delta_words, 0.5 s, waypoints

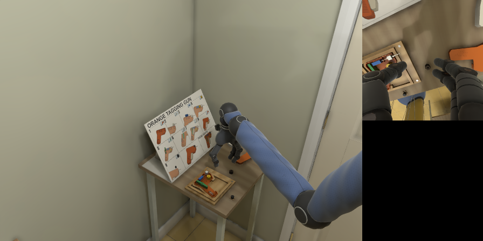R 200 985 1134, 2 100 -3, 89 0 45, 64, tips 0 -51 177, 15 36 178, -15 36 178. Base. Camera 1056, 0 56 83, 100 1 0

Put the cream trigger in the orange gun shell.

R right 30 away 62 tipaway 1 cw 4 tipright 2 close 35t500523500i500487500m500487500
